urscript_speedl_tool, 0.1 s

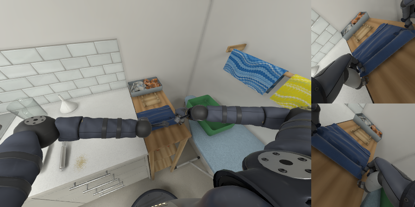R 145 576 406, 0 100 0, -37 -1 93, 11, tips 15 28 125, 15 65 126, 6 44 75, -10 40 66, -22 39 60. L -58 577 337, 0 100 -1, 20 -1 -98, 11, tips 15 -28 124, 15 -65 125, 6 -43 75, -10 -40 66, -21 -40 59. Base. Head -20 46. Camera 1511, 0 72 70, 100 0 0

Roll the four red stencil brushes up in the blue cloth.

speedl(in_tool([0.002, -0.001, 0.025, 0.00, 0.00, 0.00]), a=5) # right
rq_move(225) # right
set_thumb([0.000, 0.000, 0.000]) # right
set_index([0.000, 0.000, 0.000]) # right
set_middle([0.000, 0.000, 0.000]) # right
set_ring([0.000, 0.000, 0.000]) # right
set_little([0.000, 0.000, 0.000]) # right
speedl(in_tool([0.001, 0.004, 0.016, 0.00, 0.00, 0.00]), a=5) # left
rq_move(227) # left
set_thumb([0.000, 0.000, 0.000]) # left
set_index([0.000, 0.000, 0.000]) # left
set_middle([0.000, 0.000, 0.000]) # left
set_ring([0.000, 0.000, 0.000]) # left
set_little([0.000, 0.000, 0.000]) # left
set_base([0.000, 0.000, 0.00])
set_head([0.00, 0.00])
